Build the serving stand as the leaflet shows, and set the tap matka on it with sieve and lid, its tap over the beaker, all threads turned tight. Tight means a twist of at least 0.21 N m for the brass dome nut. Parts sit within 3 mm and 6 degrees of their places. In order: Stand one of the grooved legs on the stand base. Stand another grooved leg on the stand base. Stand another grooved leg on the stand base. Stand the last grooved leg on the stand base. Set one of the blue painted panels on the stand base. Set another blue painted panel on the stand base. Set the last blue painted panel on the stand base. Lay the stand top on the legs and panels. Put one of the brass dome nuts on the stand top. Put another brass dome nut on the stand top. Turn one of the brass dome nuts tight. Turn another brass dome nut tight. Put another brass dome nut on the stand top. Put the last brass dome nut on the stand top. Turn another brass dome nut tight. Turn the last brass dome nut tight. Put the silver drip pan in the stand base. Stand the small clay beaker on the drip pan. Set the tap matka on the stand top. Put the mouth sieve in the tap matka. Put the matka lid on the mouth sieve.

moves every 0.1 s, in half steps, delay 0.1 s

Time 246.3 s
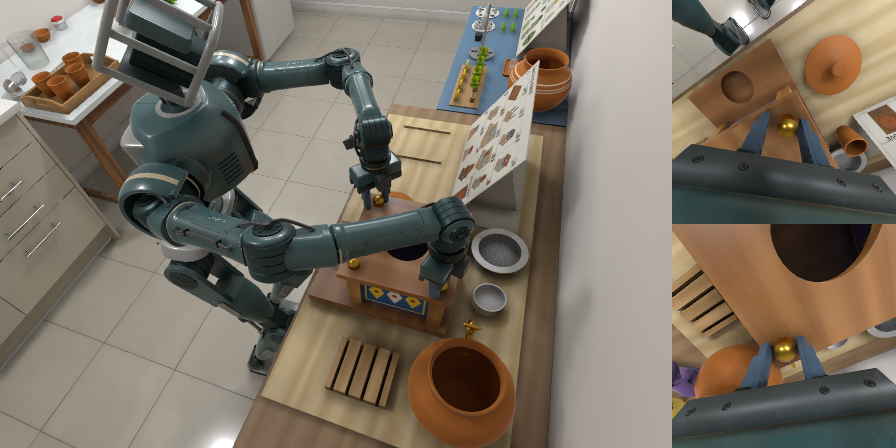C550 R537691363500600499550501587036e463632348 L508690423500600500590500544039e493643497

R502502500500384502500
R502500500500384500500
R502502500500382500500
R502502498498390500464
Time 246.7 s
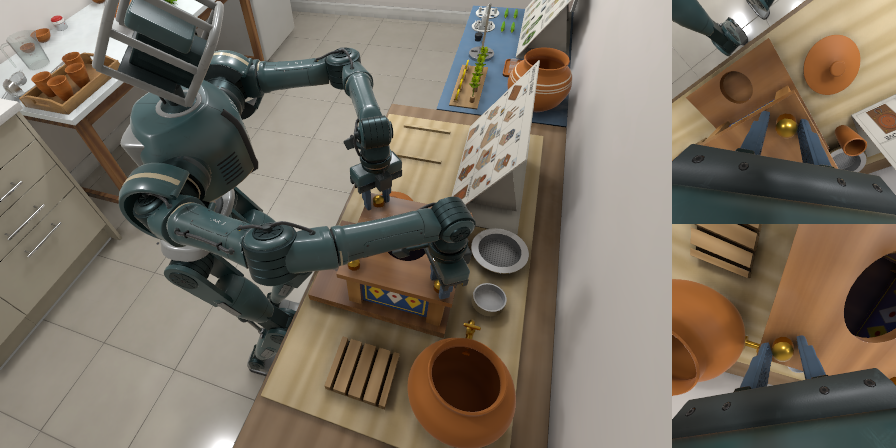C550 R537691363500600500466500594036e463633348 L509690423501600500590499544040e493643496

R502502500498432500500
R502502498500476500500
R500502502502496502500
R500502502500506502500
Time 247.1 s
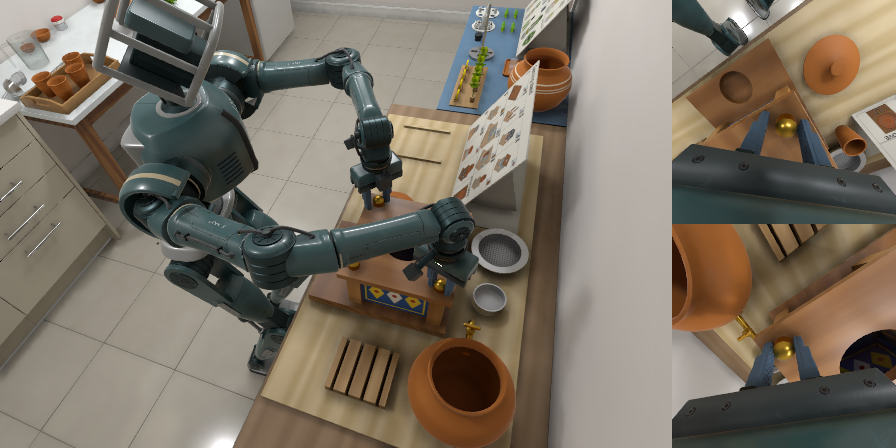C550 R537691362501600499423501564028e463634347 L509690423501600500590499544040e493643497

R500502502500546500500
R500502502502588500500
R500502502502610500500e499488504
R500502502502616500500
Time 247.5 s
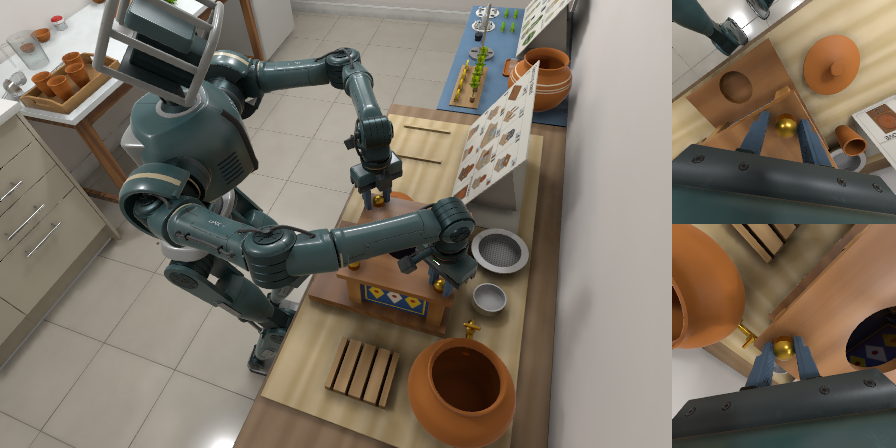C550 R537691363501600499446501584028e463634348 L509690423501600500590499544040e493643496

R500500502500616500500
R498500502500614500500
R500500502500614500500
R502500500502616500500
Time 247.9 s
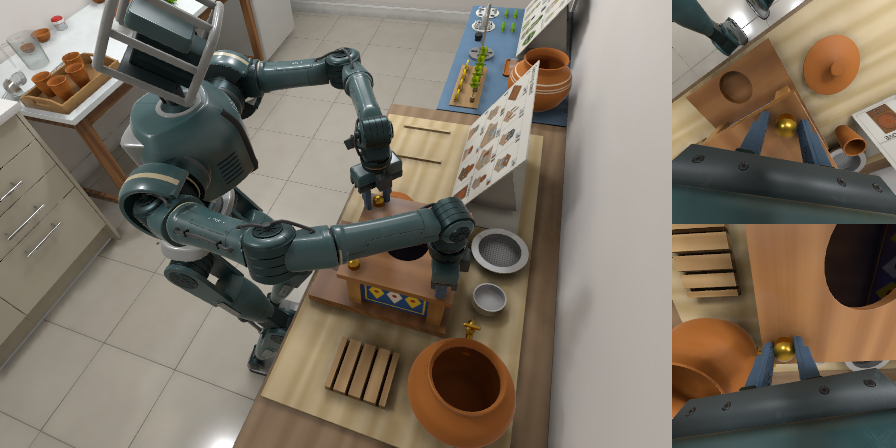C550 R537691363500600499526501597027e463632348 L509690423501600500590499544040e493643497

R502500498500614500500
R502502498500612500500
R502502498500614500500e498486508
R500502498500614500500
